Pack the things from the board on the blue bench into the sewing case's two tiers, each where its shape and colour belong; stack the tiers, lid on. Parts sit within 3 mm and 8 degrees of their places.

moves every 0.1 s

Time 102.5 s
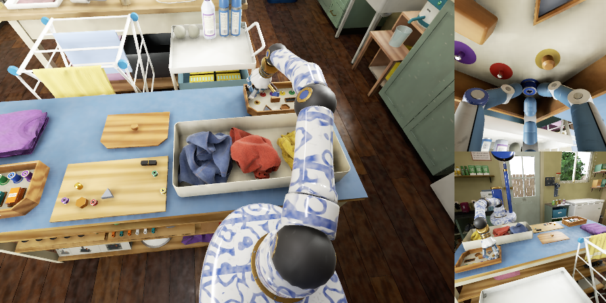C557 R530674447478593529404484478019t500478645i518510645m492505643e553596350

Rt500498501
Ri503502500
Rt500500501m498501501
Rt500500501m498501501
Rt500501501
Rm499501501
hold
Rt500499500m499500501
R499499500t500498500
R499493500t500497500
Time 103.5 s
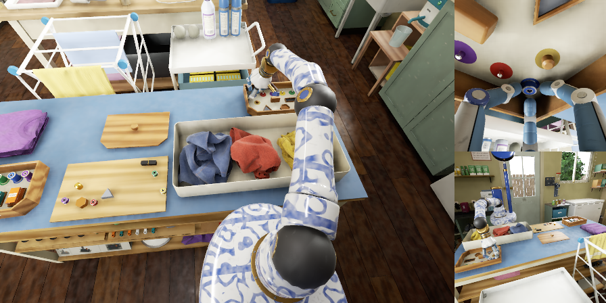C557 R530674447478593529404484478025t500477646i521512645m488507646e553595350

R500486500
R501488499t500499500i500500501
hold
R500500500
hold
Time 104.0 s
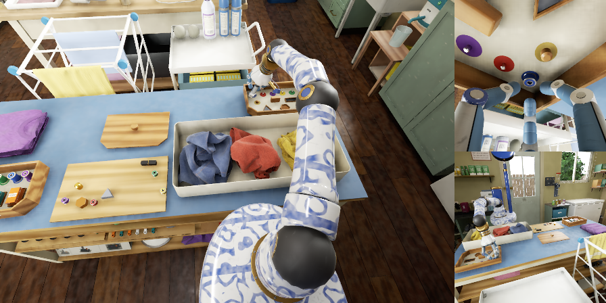C557 R530670447478593529404484478026t500475646i521512646m488507646e553593350

hold
R500488500t500502500i498499500m493505500
R499475500
R498460498500499500500
R494450495499497500500
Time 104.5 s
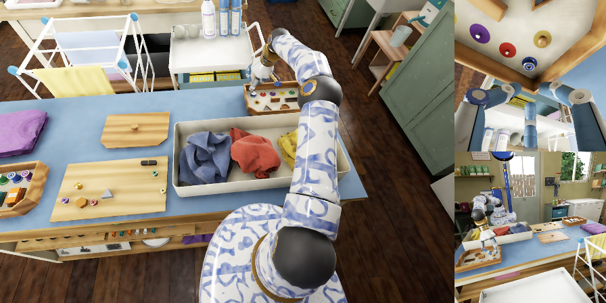C557 R529661446478593529404484477029t500477646i520511646m482511646e552588349

R486445490499496499500
R476447483499495499500
R466458475499495499500
R459471469499495499500
R453484465499494499500e496468484
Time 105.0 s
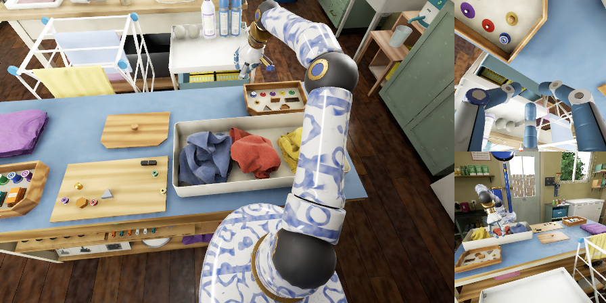C557 R513637435478594526406486469029t500477646i519511646m481511646e550570342

R450492463498494499500
R449497463498494499500
R449499463498493499500
R449500462499493499500
R450500462499493499500
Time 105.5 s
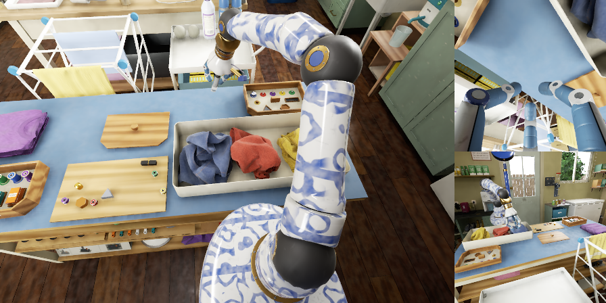C557 R487636416477595522410488459029t500477646i519511646m481511646e543557335

R450500463498493499500
R449500463498493499500
R449500463499493498500
R450499463499492498500
R450499463499492499500
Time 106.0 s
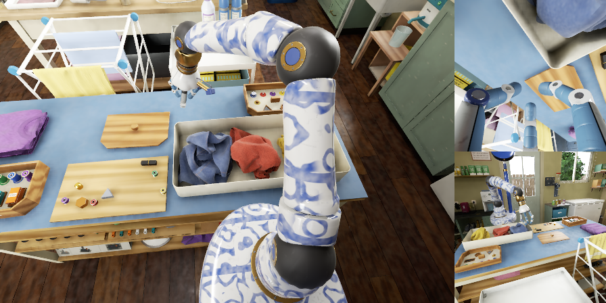C557 R461636396478596517415490448029t500477646i519511646m481511646e531552332

R450500463499493499500
R450500463499493498500
R449499463499493498500e472504498
R450499463499493498500
R451500463499493499500
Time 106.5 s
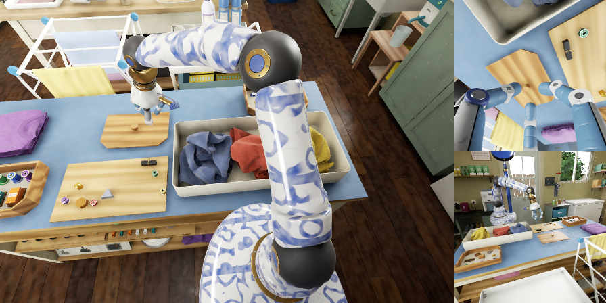C557 R434636377479597513422492438029t500477646i519511646m481511646e516553330

R450500462499492499500
R450500463500492498500
R450500463500493498500
R449500462500494499500
R450500463500494499500
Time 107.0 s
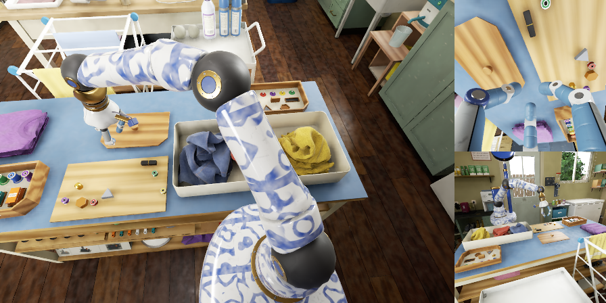C557 R408636358481598510430494428029t500477646i519511646m481511646e497558326

R450500463500494499500
R450502464499494499500
R451505464500494499500
R453514466500494499500
R456525467500494499500
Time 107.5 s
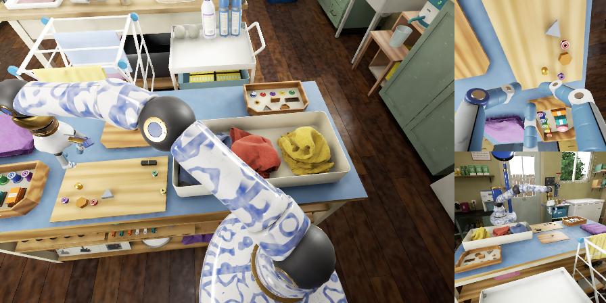C557 R385638341483598507438495422029t500477646i519511646m481511646e474572316

R464539474500495500500
R473548481501496500500
R484548490501496500500
R492543495500497500500
R497531499
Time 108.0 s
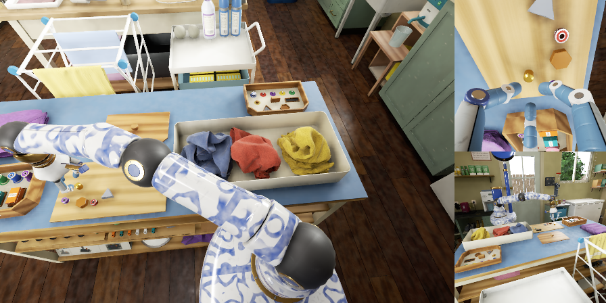C557 R373663332485599506444496417029t500477646i519511646m481511646e461592308

R499520500
R500509500
hold
hold
R500500500
R500500500500499500500
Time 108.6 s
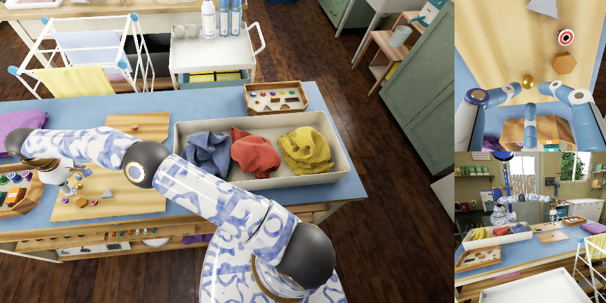C557 R372666332484599506444496417029t500477646i519511646m481511646e460594308

R500504501501499500500
R499512504502500501500
R499518504
R499517503
R500512500501500500500
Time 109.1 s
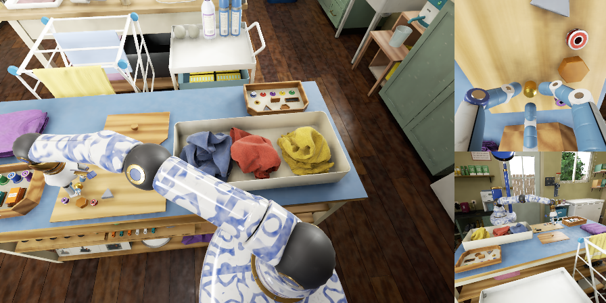C557 R372672333483598507445497417029t500477646i519511646m481511646e460597308

hold
R500501500
hold
hold
Rt500504500i496498500m504497500
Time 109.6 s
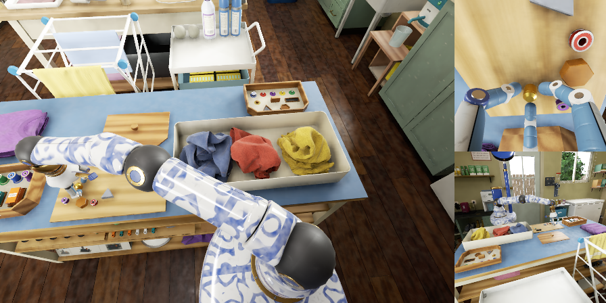C557 R372674333483598508445498417029t500477646i519511646m481511646e460598308

hold
Rt500504500m504497500
Rt500504500i496498500m504497500
Rt500504500i496498500m504498500
Rt500504500i496498500m504498500
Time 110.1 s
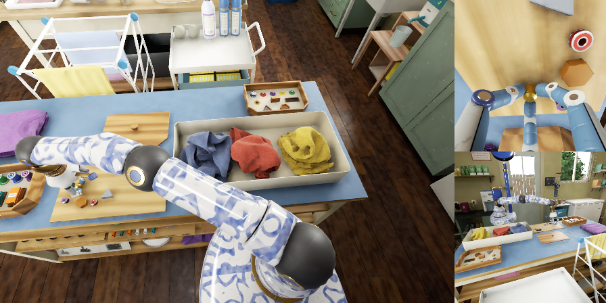C557 R372674333483598508445498417017t500483647i514509647m486508647e460598308

Rt500501500i498499499m503499499
Rt500504498i494496497m507496496
Rt500507496i490494494m511493493
Rt500508496i489494494
hold
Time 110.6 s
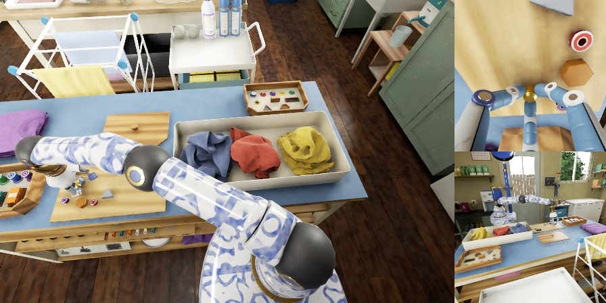C557 R372674333483598508445498417015t500484646i514507646m488507646e460598308

Rm509495495
hold
hold
R500488500
R501474500500501500500
R503456502500503500500
